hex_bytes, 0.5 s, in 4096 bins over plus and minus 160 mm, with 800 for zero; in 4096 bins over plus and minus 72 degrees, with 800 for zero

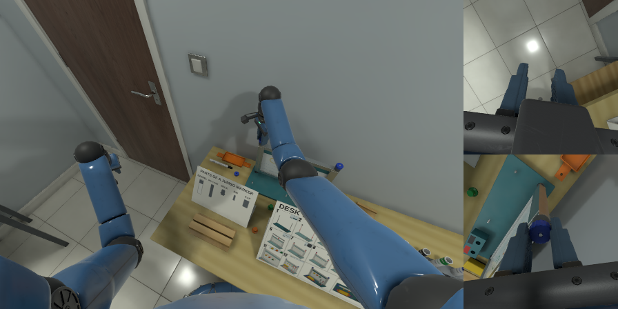R 135 645 596, 0 100 0, -36 0 93, 26. L -489 677 448, -24 92 30, 88 7 47, 32. Base. Head 0 52. Camera 918, 0 78 62, 100 0 0

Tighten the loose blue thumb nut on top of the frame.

80580580280280DE8DD06800800800800800800A78800800800800800
